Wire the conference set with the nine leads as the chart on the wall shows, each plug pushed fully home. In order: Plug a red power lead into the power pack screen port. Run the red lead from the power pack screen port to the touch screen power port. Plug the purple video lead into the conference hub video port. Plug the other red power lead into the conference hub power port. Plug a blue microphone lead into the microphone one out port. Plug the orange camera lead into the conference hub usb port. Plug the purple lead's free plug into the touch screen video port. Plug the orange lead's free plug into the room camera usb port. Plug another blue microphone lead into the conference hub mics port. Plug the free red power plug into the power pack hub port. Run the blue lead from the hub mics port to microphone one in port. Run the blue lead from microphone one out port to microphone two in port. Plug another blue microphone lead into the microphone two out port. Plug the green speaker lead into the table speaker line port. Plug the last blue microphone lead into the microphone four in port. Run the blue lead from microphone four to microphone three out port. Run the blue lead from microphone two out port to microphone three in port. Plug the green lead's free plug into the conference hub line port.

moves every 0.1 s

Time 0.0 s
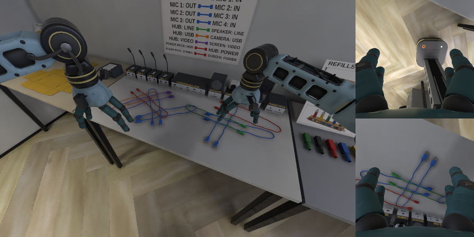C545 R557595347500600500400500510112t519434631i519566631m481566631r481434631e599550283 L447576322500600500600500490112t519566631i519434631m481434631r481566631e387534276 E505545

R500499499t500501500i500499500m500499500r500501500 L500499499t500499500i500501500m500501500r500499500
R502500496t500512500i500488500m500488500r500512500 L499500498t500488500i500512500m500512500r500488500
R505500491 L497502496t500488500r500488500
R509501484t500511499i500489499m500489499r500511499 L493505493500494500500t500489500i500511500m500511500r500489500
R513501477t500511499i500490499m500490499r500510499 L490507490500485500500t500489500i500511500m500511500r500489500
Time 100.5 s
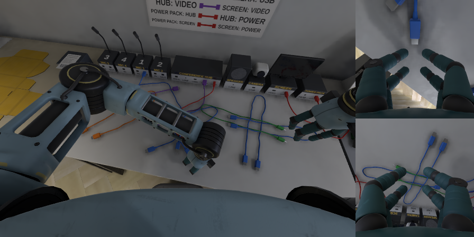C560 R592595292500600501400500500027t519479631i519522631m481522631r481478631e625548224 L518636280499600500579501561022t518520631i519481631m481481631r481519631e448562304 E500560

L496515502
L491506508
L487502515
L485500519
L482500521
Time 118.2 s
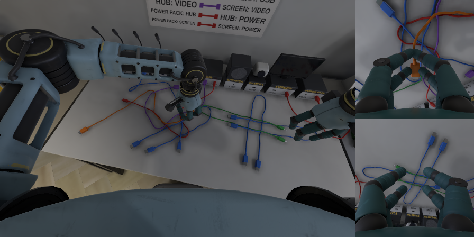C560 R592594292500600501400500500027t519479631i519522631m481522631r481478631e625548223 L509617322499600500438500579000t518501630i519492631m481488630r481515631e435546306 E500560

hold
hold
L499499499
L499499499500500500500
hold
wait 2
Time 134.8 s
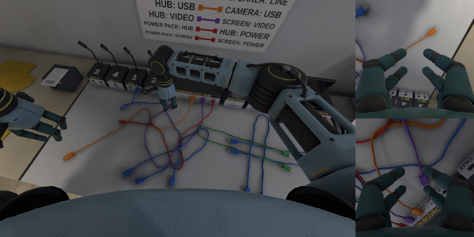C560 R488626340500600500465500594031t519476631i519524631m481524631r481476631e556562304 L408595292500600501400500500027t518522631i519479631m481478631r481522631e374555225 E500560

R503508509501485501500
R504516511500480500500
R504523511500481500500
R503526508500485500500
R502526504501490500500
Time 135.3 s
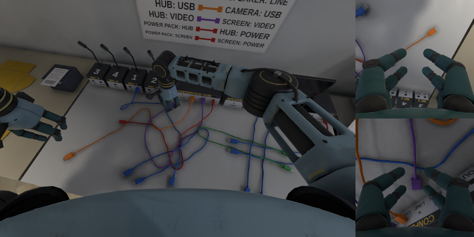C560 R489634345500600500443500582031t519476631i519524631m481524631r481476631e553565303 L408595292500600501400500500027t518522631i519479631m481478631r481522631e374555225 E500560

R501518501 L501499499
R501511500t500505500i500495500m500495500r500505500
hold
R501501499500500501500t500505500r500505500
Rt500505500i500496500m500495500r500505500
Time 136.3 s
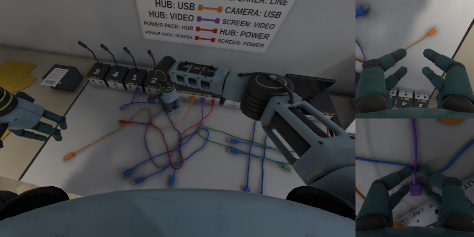C560 R490638345499600500440500580008t519489631i519514631m481519631r481483632e552568303 L408595292500600501400500500027t518522631i519479631m481478631r481522631e374555225 E500560

Rt500505500i500495501m500499500
Rt500506500i500495500m500499500
Rt500506500i500493500
Rt500507499i500492499
Rt500503499i500492499
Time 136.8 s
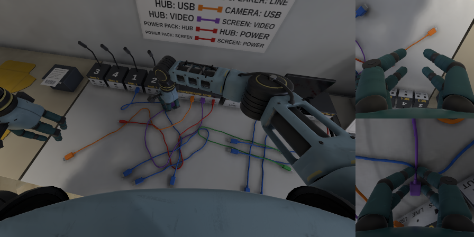C560 R489638345499600500440499580001t519493633i519511633m481519631r481483631e552568303 L408595292500600501400500500027t518522631i519479631m481478631r481522631e373555225 E500560

Rt500509495i500487494m500489496r500511496
Rt500522487i500468480m500470485r500530485
Rt500532477i500456463m500457470r500543469
Rt500535473i500453457m500454465r500545464
hold
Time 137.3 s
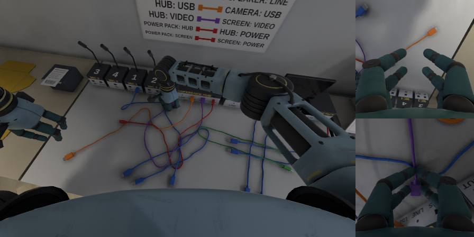C560 R490638345499600500440499580000t519494631i519508632m481516631r481486631e552568303 L408595292500600501400500500027t518522631i519479631m481478631r481522631e374555225 E500560

Rt500534474
Ri500455458
hold
hold
R501499499
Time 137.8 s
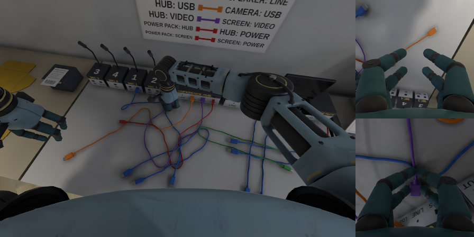C560 R490638345499600500440499580000t519495631i519508632m481516631r481486631e552568303 L408595292500600501400500500027t518522631i519479631m481478631r481522631e374555225 E500560

R501496499
R501491499
R501485499
R501480499e501488504
R501477499
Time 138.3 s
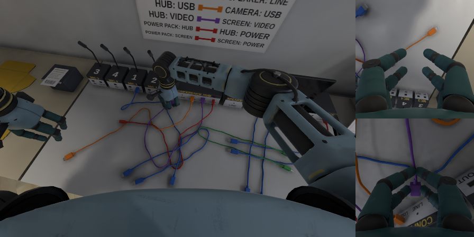C560 R490633345499600500440499580000t519495631i519508631m481516631r481486631e553566303 L408595292500600501400500500027t518522631i519479631m481478631r481522631e374555225 E500560

R501479499
R500482499
hold
hold
R501498499
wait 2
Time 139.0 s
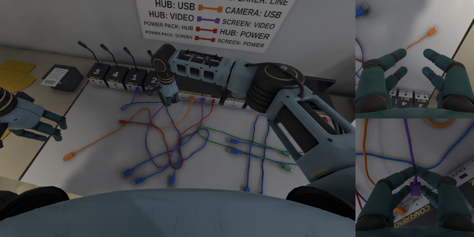C560 R489628345499600500440499580000t519495631i519508631m481516631r481486631e554562304 L408595292500600501400500500027t518522631i519479631m481478631r481522631e374555225 E500560

hold
R503490499500498499500
R508480498500497499500
R522472495500494499500
R538473492500492500500
R555480488500490500500
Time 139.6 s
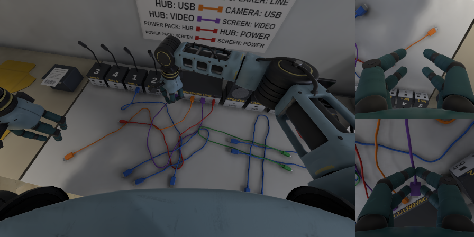C560 R495620344500600501436500577000t519495631i519508631m481516631r481486631e562559305 L408595292501600501400501500027t518522631i519479631m481478631r481522631e374555225 E500560

R568489484499489500500e567493490
R574495480499488500500e571493483
R575499478499488500500i500455459
R575501476499488499500
R575503476499488499500
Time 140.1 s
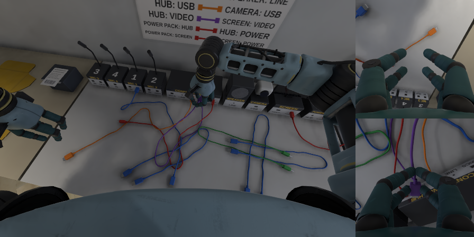C560 R525617336499600501423499564000t519495631i519508631m481516631r481486631e591556297 L408594292501600501400501500027t518522631i519479631m481478631r481522631e373555225 E500560

R575503475499487499500
R575503475499487499500
R575503475499488499500
R575504475499488499500e543493446
R575504475499488499500e538490443
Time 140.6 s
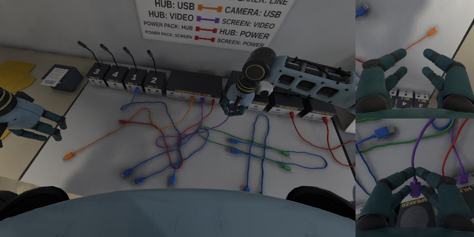C560 R556619326499600501413499549000t519495631i519508631m481516631r481486631e615555276 L408594292500600501400500500027t518522631i519479631m481478631r481522631e373555225 E500560

R575503475499488499500
R575503476499488499500
R575505478499488499500
R574510484499487499500
R573516492499488499500
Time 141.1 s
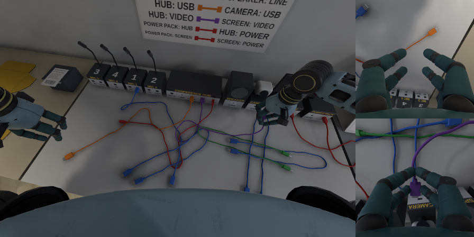C560 R588621317500600501405499533000t519495631i519508631m481516631r481486631e626552252 L408595293500600501400500500027t518522631i519479631m481478631r481522631e373555225 E500560

R564522503499489499500
R553525512500490499500
R538524516
R525520516
R513512510
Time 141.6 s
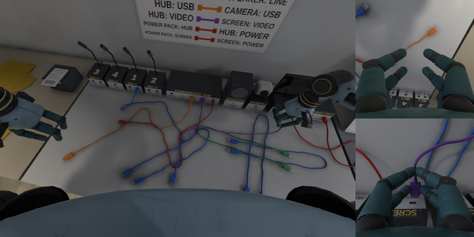C560 R609631321500600500402500520000t519495631i519508631m481516631r481486631e626553250 L408595293500600501400500500027t518522631i519479631m481478631r481522631e373555225 E500560

R505505505
hold
hold
hold
hold
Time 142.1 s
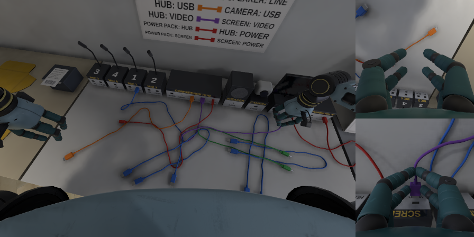C560 R611632323500600500402500520000t519495631i519508631m481516631r481486631e626553251 L408595293500600501400500500027t518522631i519479631m481478631r481522631e373555225 E500560

hold
R499499499
R498499499
hold
hold
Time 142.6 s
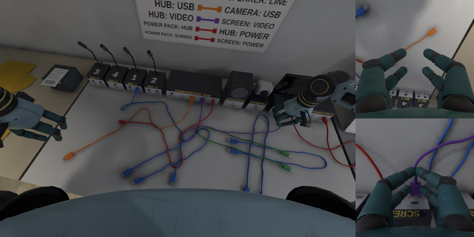C560 R610632323500600500402500520000t519496631i519508631m481516631r481486631e626553251 L408595293500600501400500500027t518522631i519479631m481478631r481522631e373555225 E500560

hold
hold
R501500501501499500500
R502500503502498500500
R502500504503497500500
R502499505
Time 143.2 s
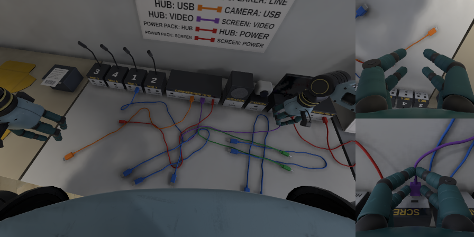C560 R611632324500600502402500518000t519496631i519508631m481516631r481486631e626553251 L408595293500600501400500500027t518522631i519479631m481478631r481522631e373555225 E500560

R502499505
R502499505
R501500505501500499500
R501500506
R501500506
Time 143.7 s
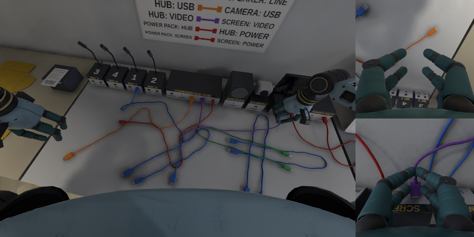C560 R611632326501600503402500518000t519496631i519508631m481516631r481486631e625554253 L408595293500600501400500500027t518522631i519479631m481478631r481522631e373555225 E500560

R501499506
R502500506
R502500508
R502500509
R502500509
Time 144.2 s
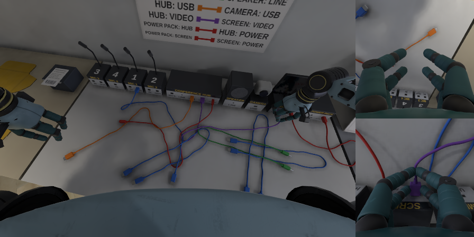C560 R612632329501600503402500518000t519496631i519508631m481516631r481486631e625554256 L408595293500600501400500500027t518522631i519479631m481478631r481522631e373555226 E500560

R502500508
hold
hold
R501501505t499532476
hold
Ri500456460m500455466r500544465 L500500501500501500500t500501500i500499500m500499500r500501500
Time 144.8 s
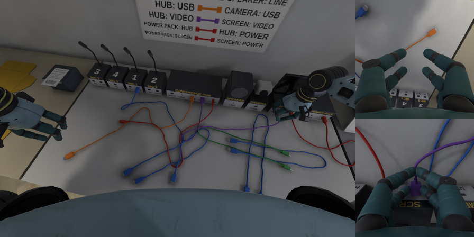C560 R612632330501600503402501518000t519496631i519508631m481516631r481486631e625554257 L408595293500600501400500500027t518522631i519479631m481478631r481522631e373555227 E500560

Rt500522485i500466474m500464477r500535477 L500502501499507500500
R501501504t500499497i500492493m500487494r500512494 L499504502499515500500
Rt500483500i500514499m500505500r500492500 L499506502499525501500
Rt500480501i500517500m500508501r500490501 L498508501499534501500
Rt500483502i500519501m500509501r500490501 L497509500500542501500
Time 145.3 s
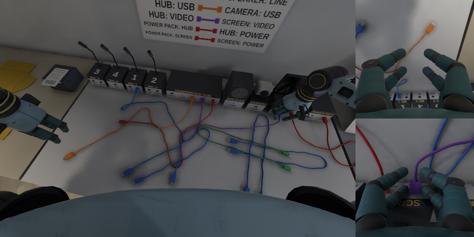C560 R612632330501600504402500518025t519479631i519520631m481521631r481479631e624554256 L407597292500600500405500531029t518523631i519478631m481478631r481523631e373554225 E500560

Rt500493501i500509501m500506501 L496510499500548500500e501505495
R498497498t500499500i500502500m500502500r500497500 L495511497500551500500
R497495499r500497500 L495511497500552500500
R495492500m500499500r500499500 L495512498500552500500
R493489501r500501500 L495512499501552500500
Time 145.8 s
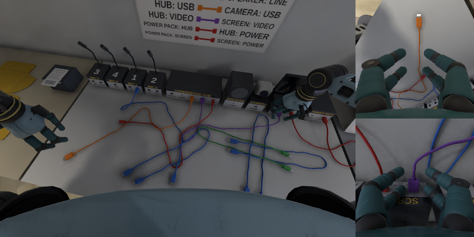C560 R611631330501600504402500518033t519475631i519525631m481524631r481475631e624554256 L405602292500600499453501588029t518523631i519478631m481477631r481523631e373555223 E500560

R488489501 L495511498501552500500e502503495
R483489502 L495511498501552500500
R481486500498500501500 L495511498500552500500
R481480497496500502500 L495512498500552500500
R482470489 L495512498500552500500e501500497
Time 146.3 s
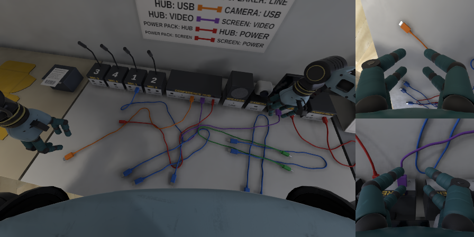C560 R604624330500600501402500518033t519475631i519525631m481524631r481476631e624553257 L403607292500600500528500596029t518523631i519478631m481477631r481523631e374555221 E500560

R483459481498499501500t500503500i500497500m500498500r500503500 L495511498501552500500e501500495
R486448473499498500500t500506499i500492499m500491498r500509498 L495511498501552500500e501500496
R489441467500496500500t500502500i500497500m500498500r500502500 L495511497501552500500e501499496
R491439463499494500500t500507498i500490497m500489497r500510497 L495511498500552500500e500500497
R492441459499492500500t500499501i500502501m500502501r500498501 L495512498500552500500e501501499
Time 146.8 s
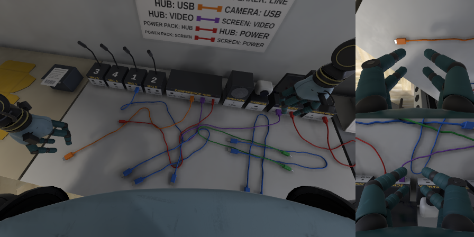C560 R598601318500600501401500513019t519482630i519517630m481516630r481483630e626549248 L401612291500600500588500548029t518523631i519478631m481477631r481523631e374555220 E500560

R492447454499491500500t500498501i500503501r500497501 L496511499500552500500
R491458449499491501500 L496511499501552500500
R489481448499492501500m500503500e500502460 L496511498501552500500
R488504451498494501500e498505461 L495511498501552500500
R489517461498496500500e498505467 L495511499500552500500
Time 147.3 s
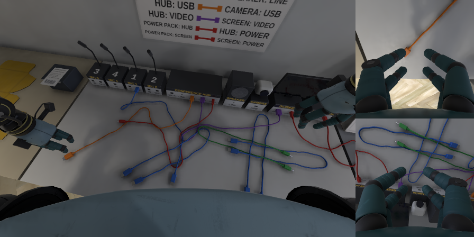C560 R594590298500600501400500501026t519479631i519521631m481521631r481479631e627547231 L399617291500600500596500473029t518523631i519478631m481477631r481523631e374554219 E500560

R491518472e498502475 L495511499500552500500
R495512484e498501486 L495512499500549500500
L495512499500544500500
L496512498500530500500
L496511498500516500500
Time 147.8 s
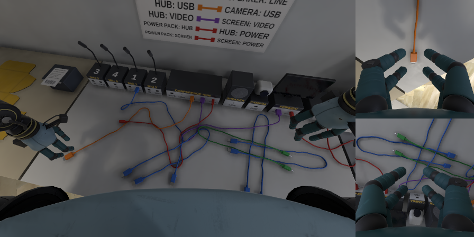C560 R592595292500600500400500500027t519479631i519521631m481521631r481479631e626549224 L397622291500600500562500421029t518523631i519478631m481477631r481523631e374553219 E500560

L496510498
L496509499
L497507499
L498505499
L499503499
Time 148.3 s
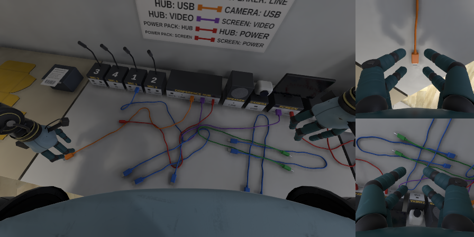C560 R592595292500600500400500500027t519479631i519521631m481521631r481479631e626549224 L395626291500600499560499420029t518523631i519478631m481477631r481523631e374553220 E500560

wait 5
L499500500
hold
hold
L500500499
hold
hold
L501510498501500500500
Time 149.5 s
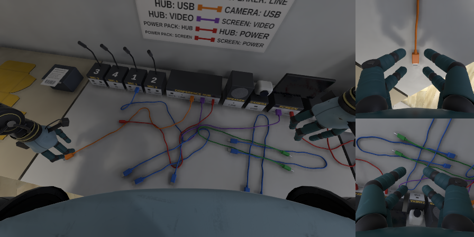C560 R592595292500600500400500500027t519479631i519521631m481521631r481479631e626549224 L395626291500600500560500420029t518523631i519478631m481477631r481523631e374553220 E500560

L501521498
L501529498e499503507
L501530498
L501522499
L501514499t500494500i500505500m500505500r500495500
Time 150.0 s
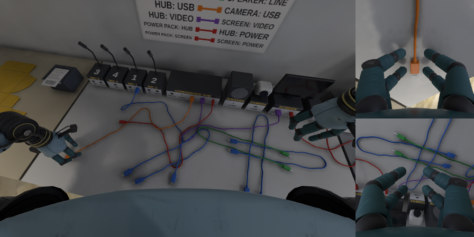C560 R592595292500600500400500500027t519479631i519521631m481521631r481479631e626549224 L395637290500600500560500420029t518523631i519478631m481477631r481523631e374554223 E500560

L500506499
Lt500494500i500505500m500505500r500495500
Lt500494500i500505500m500505500r500495500
Lt500494500i500505500m500505500r500495500
Lt500494500i500505500m500505500r500495500
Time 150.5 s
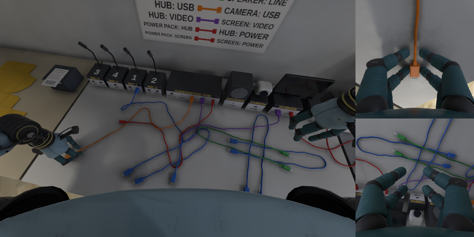C560 R592595292500600500400500500027t519479631i519521631m481521631r481479631e626549224 L395639290500600500560500420012t518513631i519485631m481484631r481516631e373554223 E500560

Lt500494500i500505500m500501500r500499500
L500501500t500494500i500505500
Lt500494500i500505500
Lt500494500i500505500
Lt500494500i500506500
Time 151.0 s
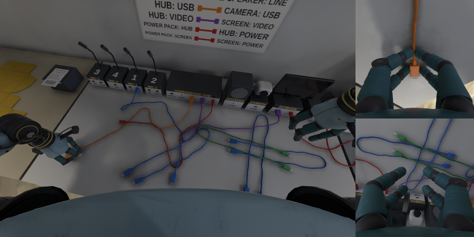C560 R592595292500600500400500500027t519479631i519521631m481521631r481479631e626549224 L395639290500600500560500420000t518506632i519490632m481484632r481516631e373554223 E500560

Lt500494499i500507499m500500499
L499502500500500501500t500491496i500512495m500510497r500490497
Lt500478487i500531481m500530485r500470485
Lt500468476i500544463m500543469r500457469
Lt500465472i500546457m500546462r500454462
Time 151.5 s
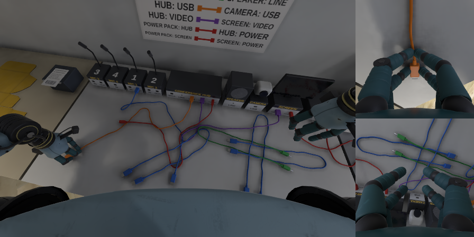C560 R592595292500600500400500500027t519479631i519521631m481521631r481479631e626549224 L395639290500600501560501420000t518505632i519492632m481486631r481514631e373554223 E500560

Lm500545463
L500499500t500468475
L500497500
L500491500
L500486499
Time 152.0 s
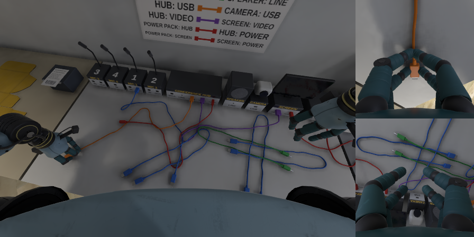C560 R592595292500600500400500500027t519479631i519521631m481521631r481479631e626549224 L395638290500600500560500420000t518502630i519493631m481487631r481513631e374554223 E500560

L500480499i500544459
L500477499
L500479499
L500484500
L500491499
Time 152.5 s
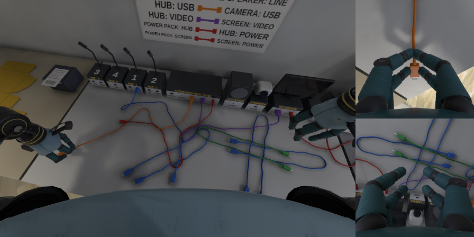C560 R592595292500600500400500500027t519479631i519521631m481521631r481479631e626549224 L395630290500600501560501420000t518502630i519493631m481487631r481513631e374554219 E500560

L500495500
hold
hold
hold
L500500499
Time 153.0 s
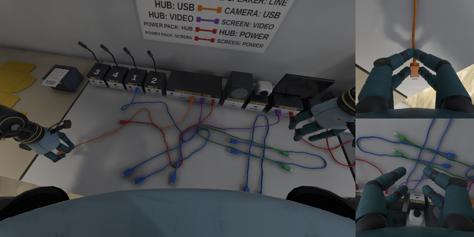C560 R592595292500600500400500500027t519479631i519521631m481521631r481479631e626549224 L395628290500600500560501420000t518502630i519493631m481487631r481513631e374553219 E500560

hold
hold
hold
hold
hold
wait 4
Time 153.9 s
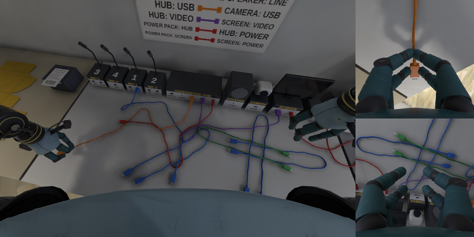C560 R592595292500600500400500500027t519479631i519521631m481521631r481479631e626549224 L395628290500600500560501420000t518502630i519493631m481487631r481513631e374553219 E500560

L501494500500493500500
L502487500500486499500
L506478502500476499500e501505499
L512474503500467499500
L523477507500459500500
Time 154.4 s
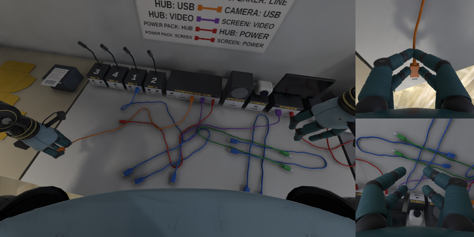C560 R592595292500600500400500500027t519479631i519521631m481521631r481479631e626548224 L398621291500600501581500442000t518502630i519493631m481487631r481513631e375554219 E500560

L533483510499455500500
L540490513499452500500t501469476
L544495513500451500500
L544498513500450500500
L544498513501452500500
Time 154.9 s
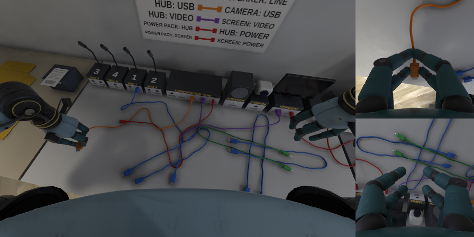C560 R592595292500600500400500500027t519479631i519521631m481521631r481479631e626549224 L415617297499600500600501509000t519502630i519493631m481487631r481513631e372552233 E500560

L540499512501459499500
L536499510501468499500
L528500508500480499500
L521499505
L512499503
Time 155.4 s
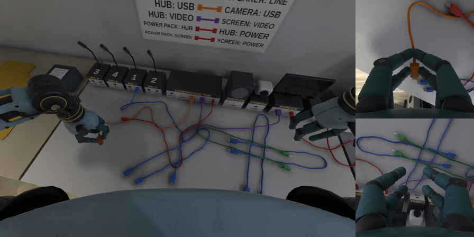C560 R592595292500600500400500500027t519479631i519521631m481521631r481479631e626549224 L429617301500600500590501544000t519502630i519493631m481487631r481513631e373550249 E500560

hold
hold
L500500499
hold
hold
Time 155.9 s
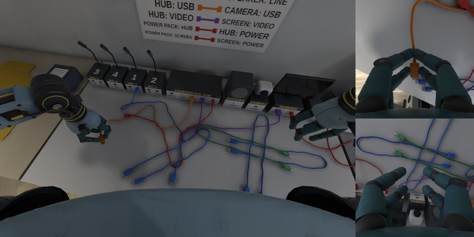C560 R592595292500600500400500500027t519479631i519521631m481521631r481479631e626549224 L429617301500600500590500544000t519502630i519493631m481487631r481513631e373550251 E500560

hold
hold
hold
hold
hold
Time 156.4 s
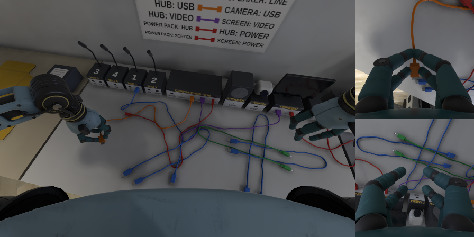C560 R592595292500600500400500500027t519479631i519521631m481521631r481479631e626549224 L429617301500600500590500544000t519502630i519493631m481487631r481513631e373550251 E500560

B500499499
B498496492
B496490480
R501500498 B493484466
B490477453
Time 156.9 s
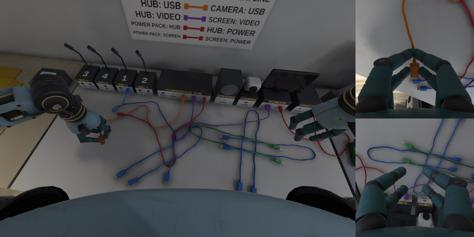C560 R592594292500600500400500500027t519479631i519521631m481521631r481479631e626548226 L430617301500600500590500544000t519502630i519493631m481487631r481513631e372550248 E500560

B487472442
B485468433
B483466427
B482464424
B482463423
